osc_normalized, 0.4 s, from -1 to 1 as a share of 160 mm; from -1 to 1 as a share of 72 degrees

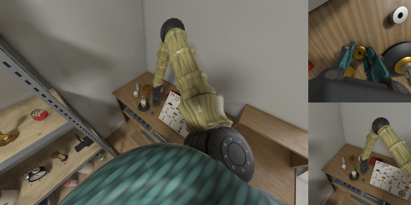R 650 -507 27, 0 0 -100, 49 87 0, 34. Base. Head -39 50. Camera 111 -49 878, 50 -40 -76, -62 -78 0

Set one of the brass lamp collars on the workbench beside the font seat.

[0.001, 0.004, -0.049, 0.000, 0.000, 0.000, 0.47, 0.000, 0.000, 0.000, 0.000, 0.000]
